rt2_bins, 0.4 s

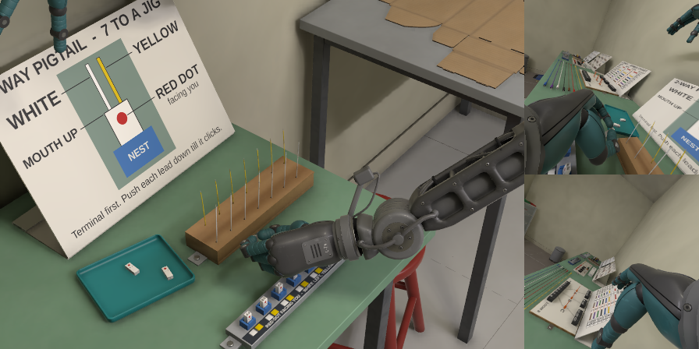R 517 -79 404, 40 8 -91, 90 16 41, 96, tips 15 -12 123, 21 106 124, 4 106 125, -13 107 122. L 309 117 78, 17 -87 -47, -98 -13 -13, 0, tips 17 -35 106, 19 -55 108, 7 -45 63, -10 -43 55. Base. Camera 830 818 941, -47 -61 -64, -79 62 -1

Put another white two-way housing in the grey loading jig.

0 128 128 128 128 128 128 0 128 128 128 128 128 128 128 128 128 128 128 128 91 153 119 84 127 139 255 128 128 128 128 128 128 128 128 128 128 128 128 128 128 128
